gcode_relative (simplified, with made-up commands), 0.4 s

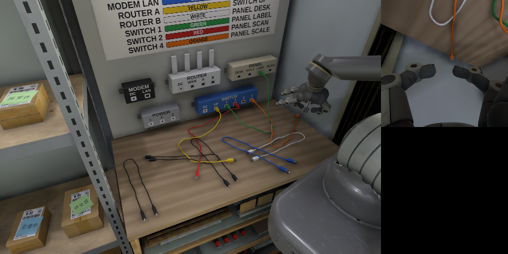R 459 -482 134, 24 -42 -88, 93 37 8, 29, tips 0 -28 158, 30 125 157, 0 25 160, -30 125 157. Base. Camera 2 438 711, 68 -44 -59, -56 -82 -4

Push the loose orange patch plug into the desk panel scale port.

G91 G1 X-5.7 Y-66.0 Z-16.7 A1.7 B-0.2 C-11.8 S29.0
